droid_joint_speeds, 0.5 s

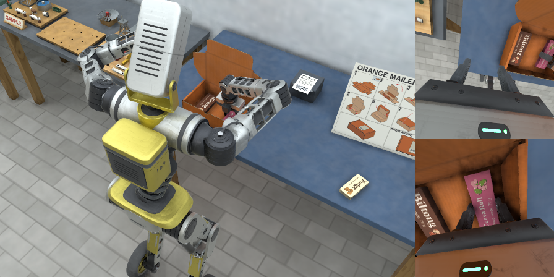R joints 90 13 -118 84 82 -60 79, 485 -40 20, 17 -1 -98, -6 -100 0, 47. L joints 64 53 -53 111 73 -103 46, 448 249 188, 18 -1 -98, -6 -100 0, 62. Torso joints 415. Base. Camera -628 -593 1285, 56 34 -75, 51 -86 -1

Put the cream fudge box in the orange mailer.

[0.07, 0.03, 0.05, 0.06, 0.04, -0.07, -0.01, 0.44, 0.00, 0.00, 0.00, 0.00, 0.00, 0.00, 0.00, 0.44, 0.000, 0.000, 0.000, 0.000]
